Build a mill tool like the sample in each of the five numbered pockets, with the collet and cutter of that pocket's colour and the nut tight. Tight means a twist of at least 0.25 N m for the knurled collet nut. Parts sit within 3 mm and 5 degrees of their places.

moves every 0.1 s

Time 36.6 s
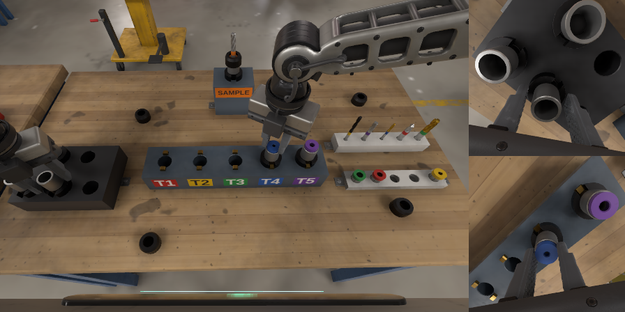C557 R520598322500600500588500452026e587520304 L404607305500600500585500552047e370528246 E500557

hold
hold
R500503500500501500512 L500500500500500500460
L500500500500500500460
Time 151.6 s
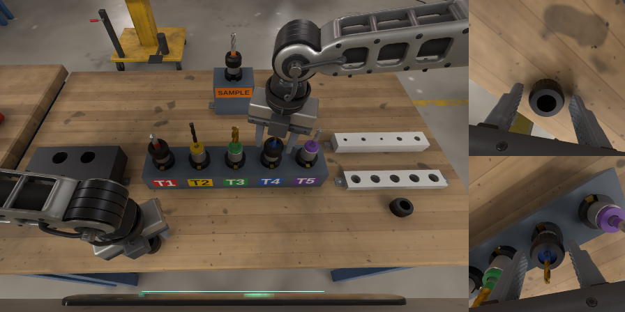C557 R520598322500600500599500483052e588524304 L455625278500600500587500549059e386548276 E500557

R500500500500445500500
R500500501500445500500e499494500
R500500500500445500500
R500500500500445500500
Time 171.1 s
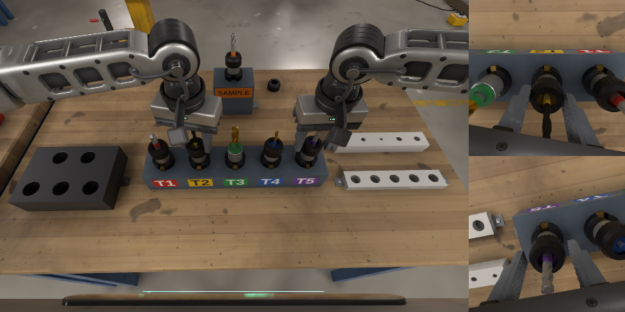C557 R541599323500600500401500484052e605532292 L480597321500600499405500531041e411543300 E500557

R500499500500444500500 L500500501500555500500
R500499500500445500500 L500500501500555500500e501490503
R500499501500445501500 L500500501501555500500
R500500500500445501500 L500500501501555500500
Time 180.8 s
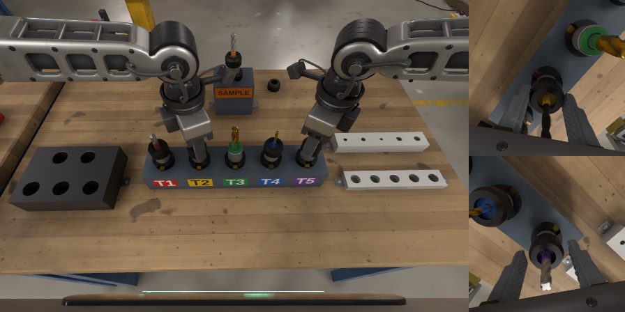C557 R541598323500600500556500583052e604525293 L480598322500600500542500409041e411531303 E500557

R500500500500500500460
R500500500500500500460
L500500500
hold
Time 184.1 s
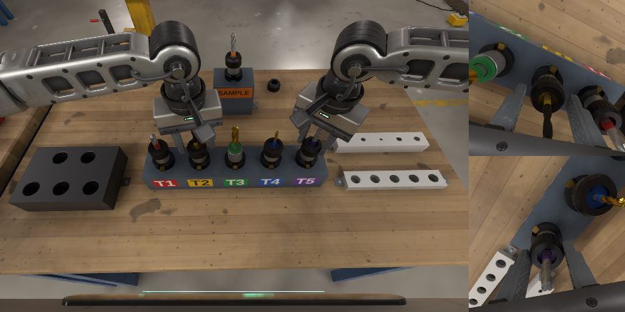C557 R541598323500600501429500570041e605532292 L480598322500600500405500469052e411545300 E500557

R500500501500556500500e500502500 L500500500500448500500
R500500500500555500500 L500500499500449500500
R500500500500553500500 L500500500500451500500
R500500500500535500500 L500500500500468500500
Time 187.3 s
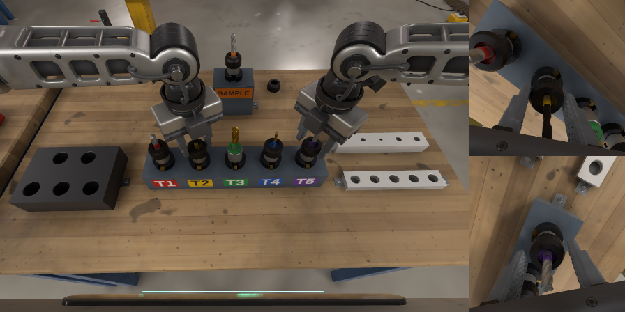C557 R541599323500600500570500429052e605527293 L480599322500600500591500540041e411534302 E500557

R500500500500445500500 L500500500500553500500
R500500500500445500500 L500500500500553500500
R500500500500445500500e498495502 L500500500500551500500
R500500500500445500500 L500500500500534500500
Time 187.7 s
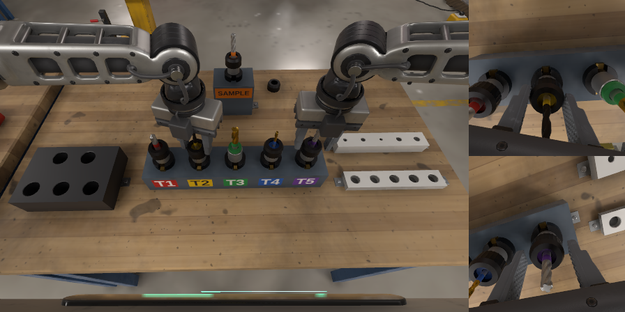C557 R541598323500600500600500504052e604526293 L480598322500600500593500465041e411533302 E500557

R500500500500444500500
R500500500500444500500
R500500500500447500500
R500500500500466500500
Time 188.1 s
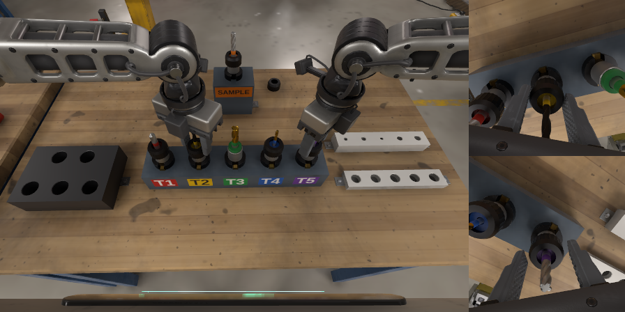C557 R541598323500600500565500576052e604525293 L480598322500600500589500455042e411532302 E500557

hold
R500500500500498499500
hold
R500500500500500500460
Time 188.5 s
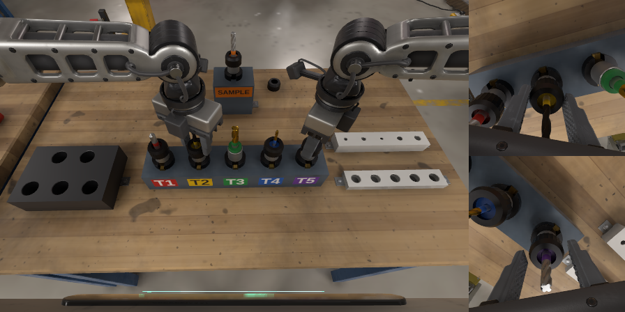C557 R541598323501600500556500583052e604525293 L480598322500600500589500455041e411532302 E500557

R500500500500500500460
R500500500500500500460
hold
hold
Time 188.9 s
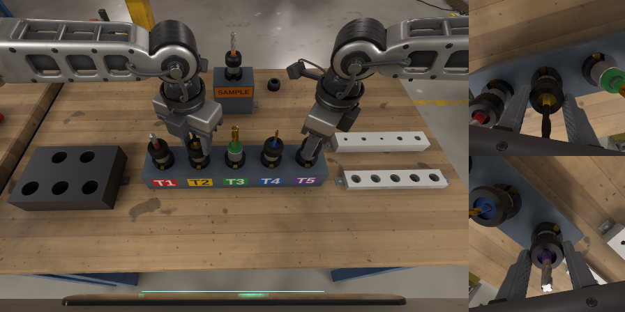C557 R541598323500600499556500583041e604525293 L480598322500600500589500455041e411532302 E500557

R500500501500501500460
R500500501500503500500 L500500500500503500500
R500500500500520500500e500498500 L500500500500517500500
R500500500501541500500 L500500500500532500500
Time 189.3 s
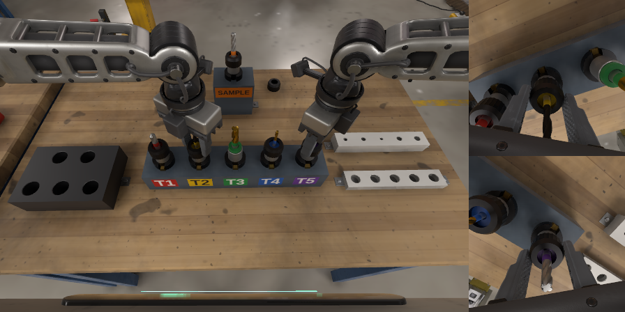C557 R541598323500600500572500569041e604525293 L480598322500600500580500441042e411532302 E500557

R500500500500551500500 L500500500500526500500
R500500501500553500500 L500500500500511500500
R500500501500554500500e502499499
R500500501500554500500
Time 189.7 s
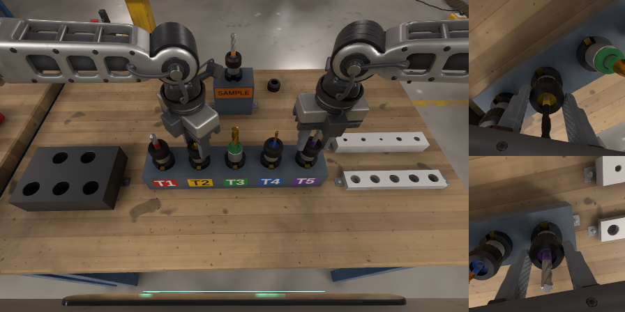C557 R541598323500600499600500496041e604526293 L480598322500600500570500429041e411532303 E500557

R500500501500554500500
R500500501501554500500
R500500500501553500500
R500500501501553500500
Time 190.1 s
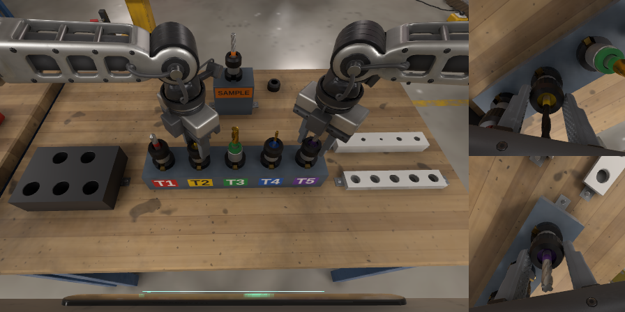C557 R541598323500600500567500425041e604527293 L480598322500600500570500429041e411532302 E500557

R500500501500554500500e502499499
R500500501500554500500
R500500501500554500500
R500500500501554500500
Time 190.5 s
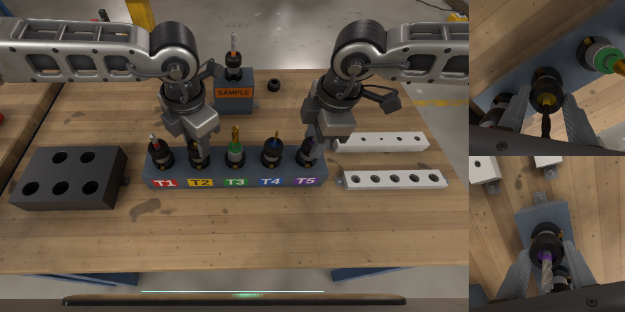C557 R541598323500600500491500400041e605528293 L480598322500600500570500429041e411532303 E500557

R500500500501553500500
R500500501500551500500
R500500501500534500500
hold
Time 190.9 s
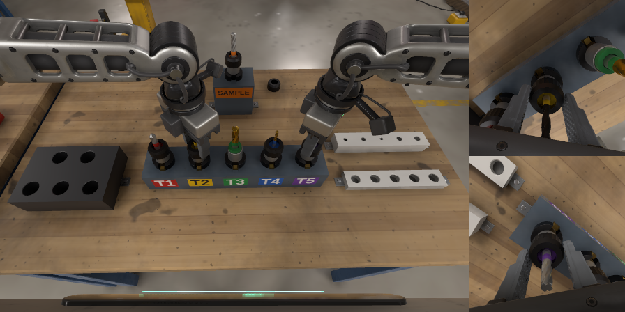C557 R541598323500600500439500421041e605529292 L480598322500600500570500429041e411532303 E500557

R501500500500504500500
hold
R501500500500502500512 L500500500500501500512
hold
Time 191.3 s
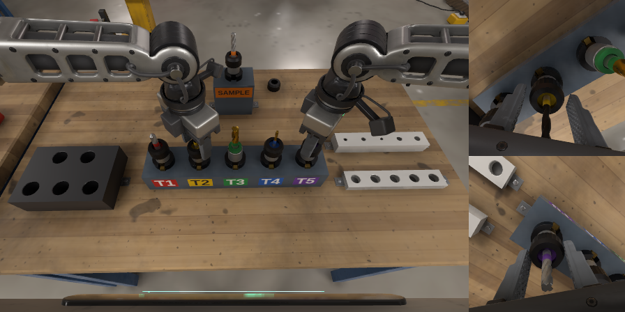C557 R541598323500600500438500422053e605529292 L480598322500600500570500429053e411532302 E500557

hold
hold
hold
R500494500 L500495500
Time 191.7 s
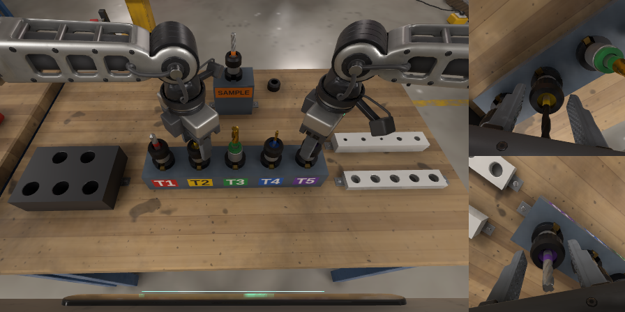C557 R541598323500600500437500422053e605529292 L480598321500600500570500428053e411532302 E500557

R500487500 L500487500
R499476502500499500500e500486501 L498474500
R499466504500498500500 L496462500500499500500
R498468509500492500500 L489455500500496500500
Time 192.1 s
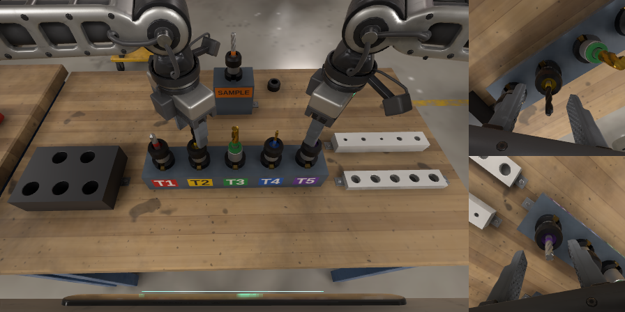C557 R541586324499600500439500421053e605524292 L478585322500600501570500429053e409526302 E500557

R498477514500486500500 L480454500499492500500e483476490
R498486517500483500500 L468460500499488500500e475477483
R498492517500482500500 L459469499500485500500
R497497517500482500500 L454478498500483500500
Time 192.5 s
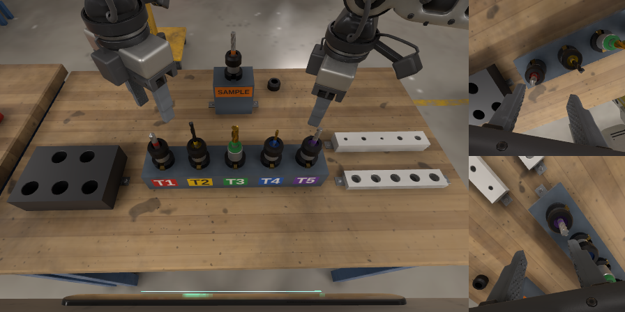C557 R540580331499600500461500408053e603521294 L463568321501600501583500444053e398517295 E500557

R497499518500482500500 L452484499500482500500
R498502518500481500500 L454488499499483500500
R498503518500481500500 L459490499499485501500
R498505517500482500500 L469493500500488501500
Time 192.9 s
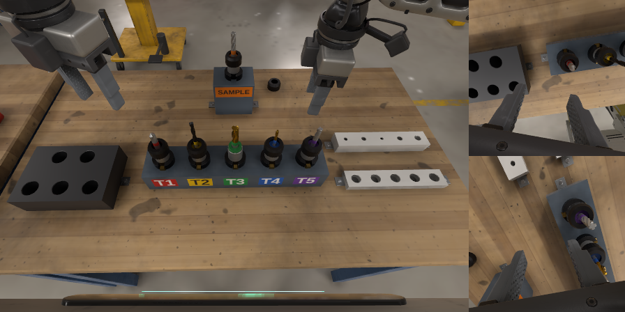C557 R539581339499600499489499401053e599522297 L444563321500600500594500466053e386517282 E500557

R498506517501482500500 L481496500500493500500
R498507518501482500500 L491498500500497500500
R498507518500482500500
R498508518500481500500
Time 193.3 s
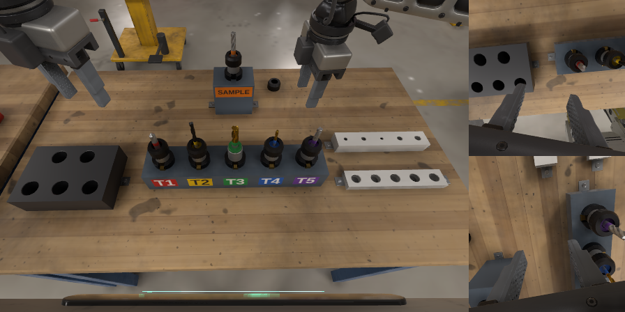C557 R538584347499600499516499401053e594524301 L441562321501600500595500470053e383517278 E500557

R498509518501481500503
R498509517501482500500
R498509517500482500500
R498509518500482500500
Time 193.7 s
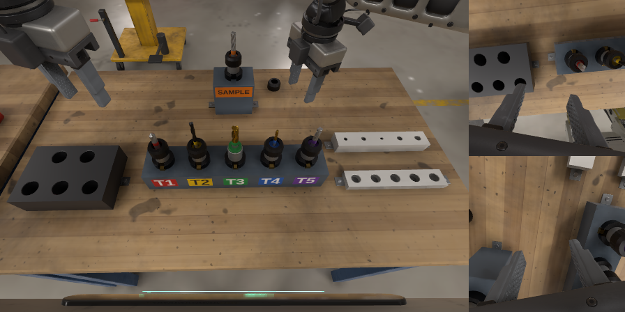C557 R537588355499600499543500410056e589526304 L441562321500600500595500470053e383517278 E500557

R498509518500482500500
R498509517501481500500
R498509517501481500500
R498509518500482500500
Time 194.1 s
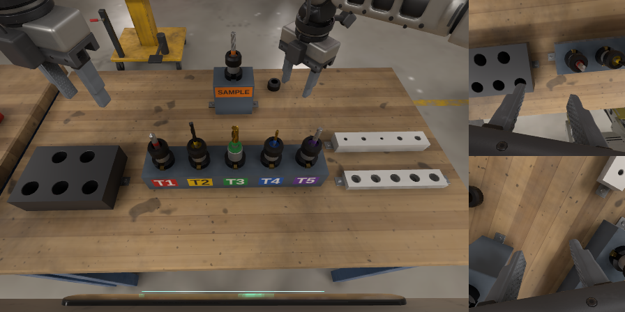C557 R536592362500600499567500425056e582528306 L441562321500600500595500470053e383517278 E500557

R498509518500482500500
R497509517501481500500
R498508517501481500500
R498509518501482499500
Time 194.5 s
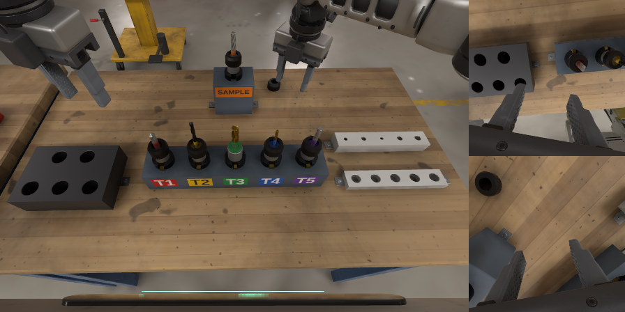C557 R535596370500600500585500447056e574531309 L441562321500600500595500470053e383517278 E500557

R498509518502482499500
R498508517505483498500
R499507517508485497500
R500507517510486496500
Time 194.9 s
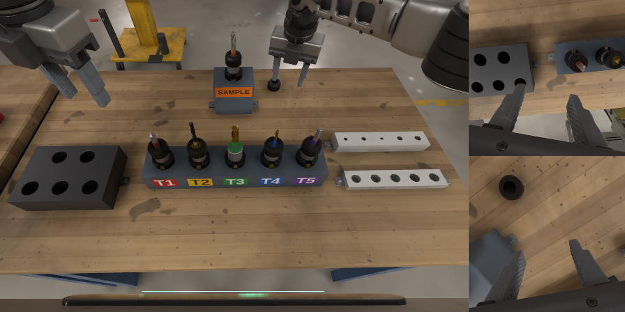C557 R535600378502600508595500469056e566533310 L441562321500600500595500470053e383517278 E500557

R499507517512486496500
R498506516513486497500
R498506516513487498500
R498506516513487499500
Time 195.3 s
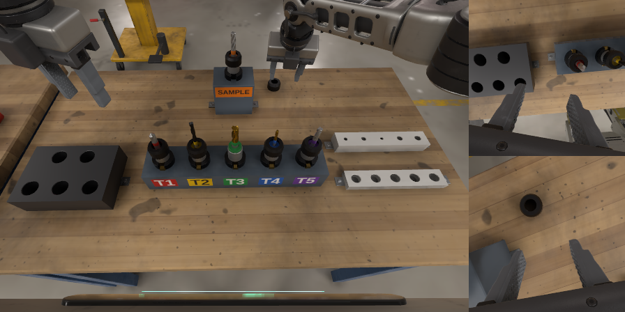C557 R534602384503597525599500487056e568534310 L441562321500600500595500470053e383517278 E500557

R498506516513487499500
R498506519514491499500
R498507521516495500500
R497507522518497501500
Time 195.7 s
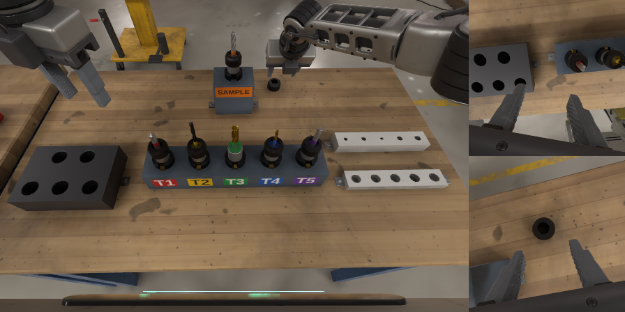C557 R533605393499588548600500502056e571536309 L441562321500600500595500470053e383517278 E500557

R498507522518499501500
R498506521517500500500
R497505519516500500500
R498504514512500501500
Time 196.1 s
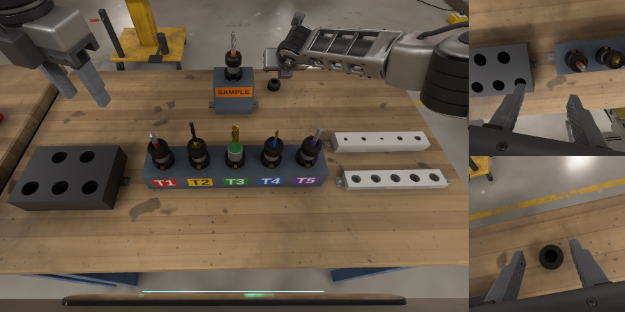C557 R532608402498573568600500502056e569541308 L441562321500600500595500470053e383517278 E500557

R499503508507500501500
R500501504
R499500501501500500500
hold
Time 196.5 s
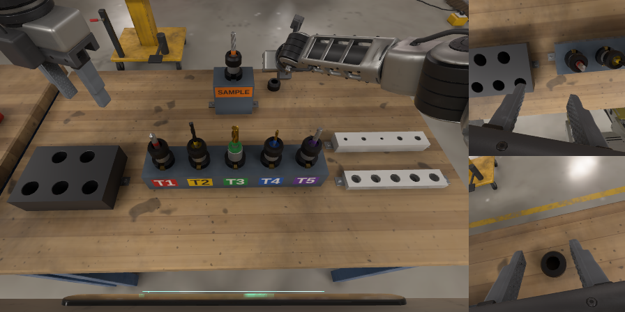C557 R531608403498570571600501503056e568542308 L441562321500600500595500470053e383517278 E500557

R500500500
R501500500
R501503500501500500500
R501508500
R501516500500500499500
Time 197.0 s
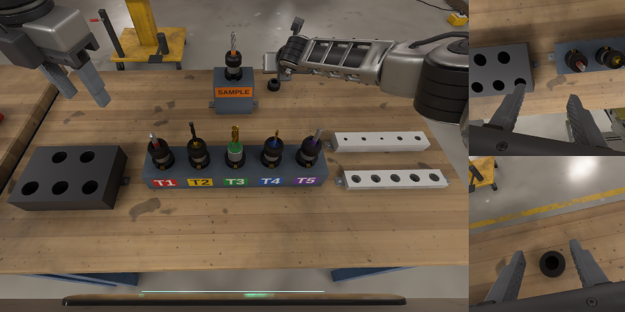C557 R532610403498570572600500502056e568543308 L441562321500600500595500470053e383517278 E500557

R500522501
R500524501
R500524500501500500500
R500519499
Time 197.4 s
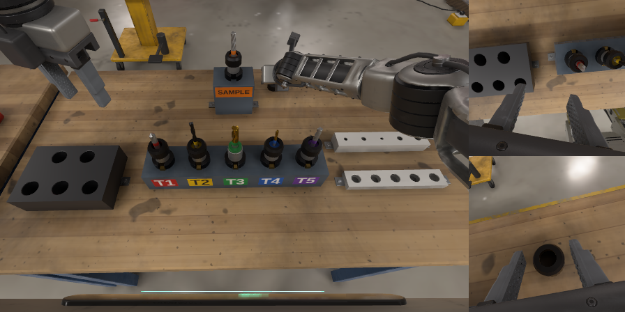C557 R532620404498569572600500502056e562550306 L441562321500600500595500470053e383517278 E500557

R500512500
R500506500
R500502500
hold
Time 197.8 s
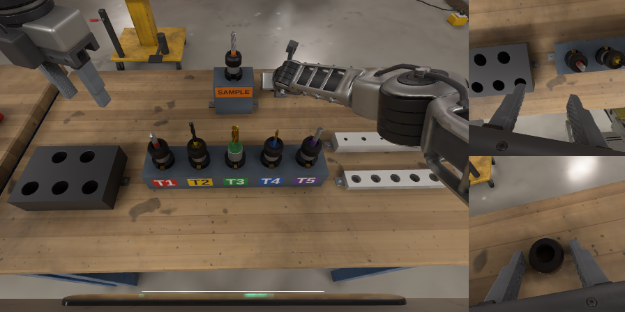C557 R532624404499569572600500502056e559552306 L441562321500600500595500470053e383517278 E500557

R500500500500500500460
R500500500500500500460
R500500500500501500460
hold
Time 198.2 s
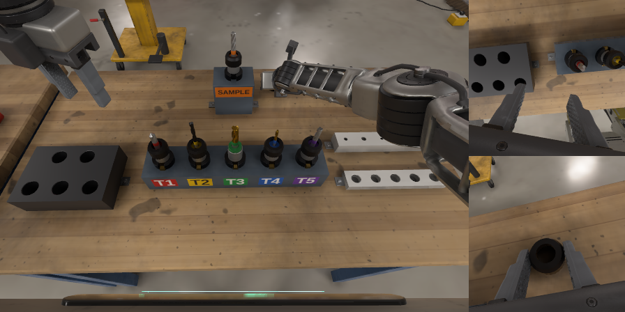C557 R532623404499569572600500502041e559552306 L441562321500600500595500470053e383517278 E500557

R500499500500500500500
R500495500
R500487500
R500474500
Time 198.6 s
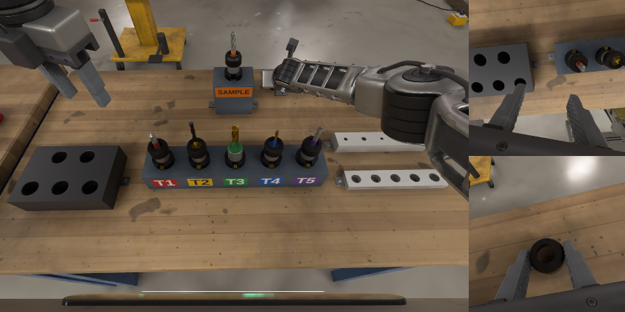C557 R532621403499569572600500502041e561550306 L441562321500600500595500470053e383517278 E500557

R501463500
R499454498
R498450495
R494452486
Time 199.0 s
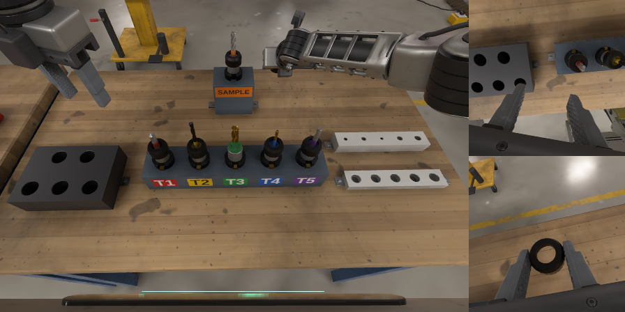C557 R531602402499569572600500502041e572539308 L441562321501600500595500470053e383517278 E500557

R490456477e523469498
R487464468
R484472460
R482481455
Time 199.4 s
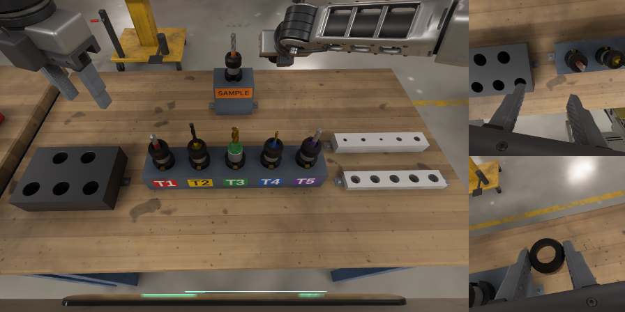C557 R526587389499569572600500502041e581528307 L441563321500600500595500470053e383517278 E500557

R481486454
R480489453
R480491452
R480492452
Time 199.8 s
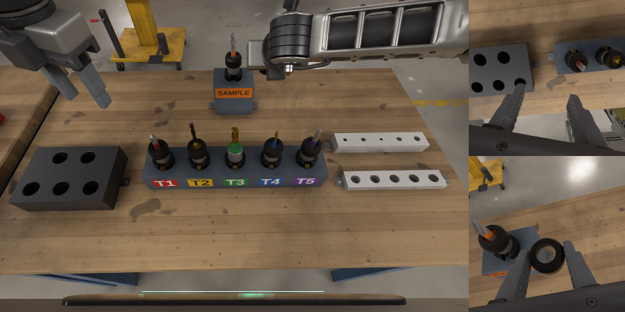C557 R518582368499569572600500502041e585525305 L441563321501600500595500470053e383517278 E500557

R480493452
R480493451
R480493451
R480493452
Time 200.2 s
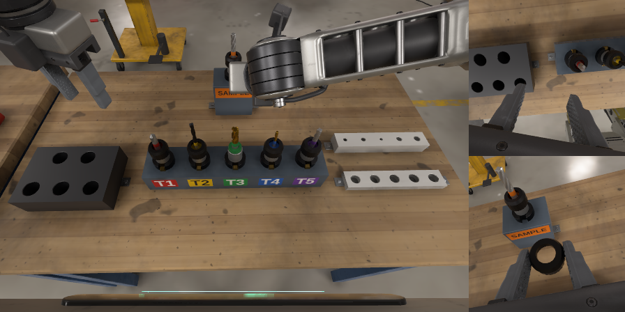C557 R511579350499569572600500502041e581524307 L441563321500600500595500470053e383517278 E500557

R480494452
R481496454
R483499459e471497507 Le500501500
R488502471e475493505
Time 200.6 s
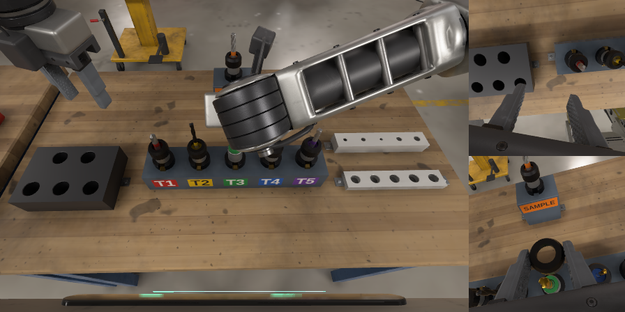C557 R502576328499569572600500502041e570524310 L441563321500600500595500470053e383517278 E500557

R493504483e484494503
R496503493e493496502
hold
hold
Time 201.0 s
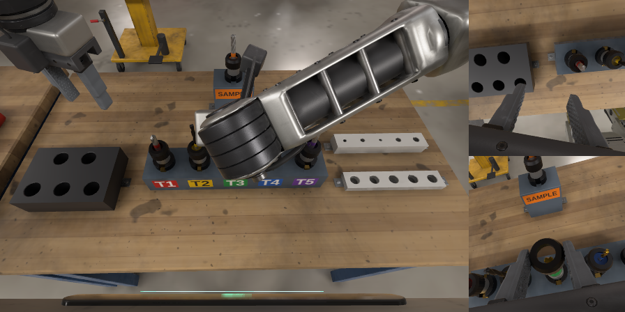C557 R500578323499569572600500502041e566523311 L441564321500600500595500470053e383517278 E500557

hold
R499504499
R499510499499500500500
R499518499
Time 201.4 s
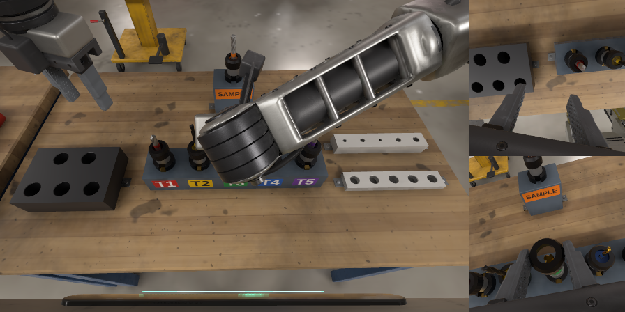C557 R500580323499570572600500502041e565524311 L441564321500600500595500470053e383517278 E500557

R500524500
R500527500
R500527500
R499521499
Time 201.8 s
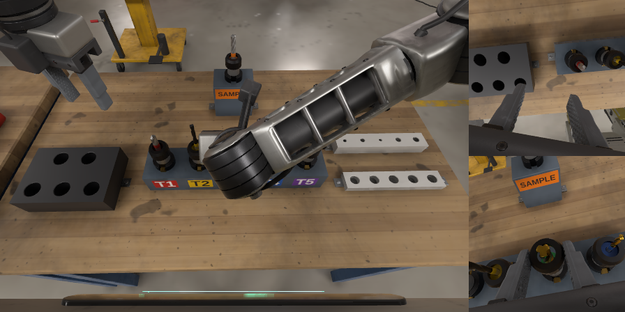C557 R500592323499570572600500502041e564530311 L441564321500600500595500470053e383517278 E500557

R500515499
R500511500500499500500
R500509500
R500508500
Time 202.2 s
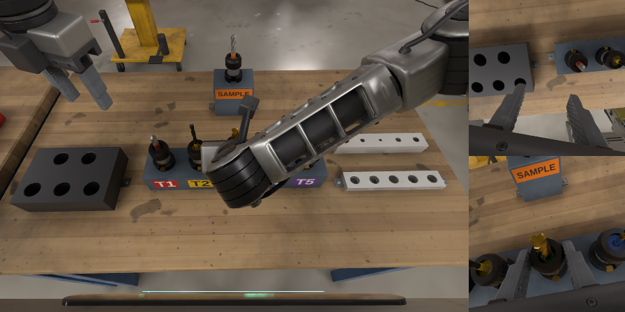C557 R500597323498570571600500503041e563534310 L441564321500600500595500470053e383517278 E500557

R500507500
R500504500
hold
hold
R500503500499500500512
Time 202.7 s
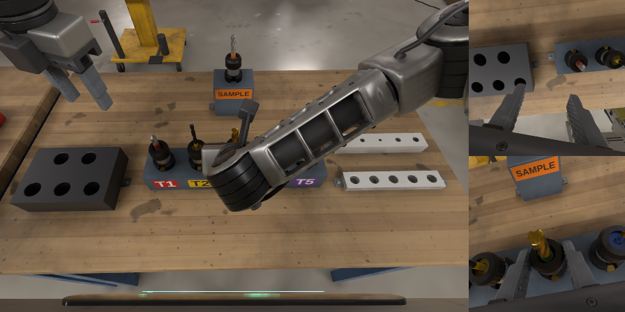C557 R500599323498569572600500503041e562534310 L441564321500600500595500470053e383517278 E500557

hold
hold
hold
R500500499499501500500
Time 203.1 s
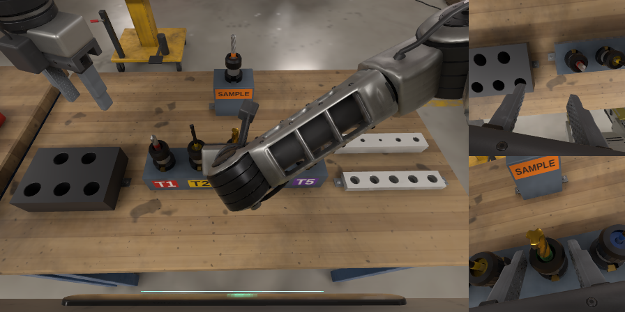C557 R500599323498570572600500503053e563535310 L441564321500600500595500470053e383517278 E500557

R500500500497502500500
R500500500493504501500
R501500500489506501500
R501500499486507500500
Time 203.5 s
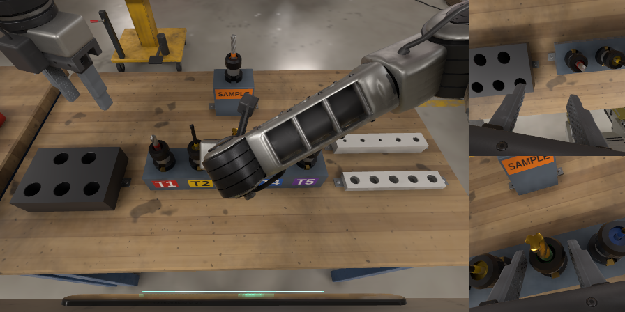C557 R500599323501575566600500498053e564534310 L441564321500600500595500470053e383517278 E500557

R500499499485509501500
R499499499484509502500
R500499499483509503500
R501499499483509503500
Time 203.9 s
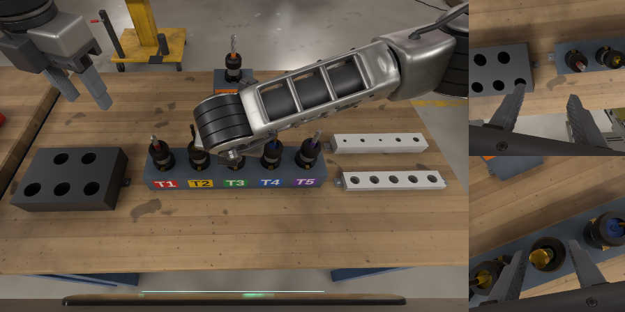C557 R500599323507590543599500483053e566534310 L441564321500600500595500470053e383517278 E500557

R500499499483509503500
R499499499484509504500
R500499500484509505500
R500499500485509505500
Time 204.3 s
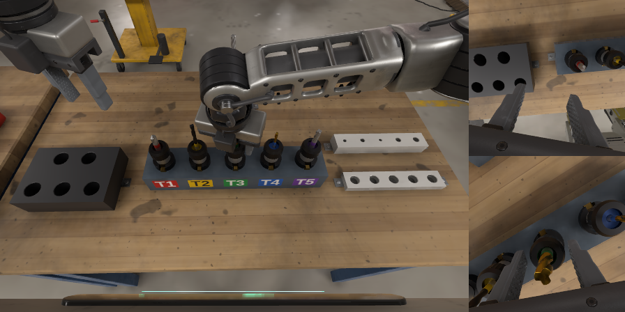C557 R500598322506598519595500470053e569536309 L441564321500600500595500470053e383517278 E500557

R500500499486508505500
R500500499489507504500
R500499500493505503500
R500499500496503502500
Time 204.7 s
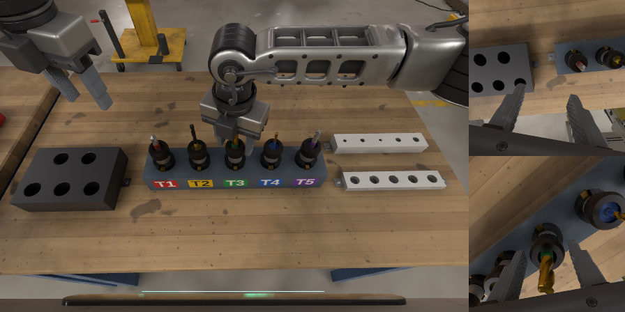C557 R500598322501600503592500461053e570538308 L441564321500600500595500470053e383517278 E500557

hold
hold
hold
R500501500500500500460
R500500500500500500460
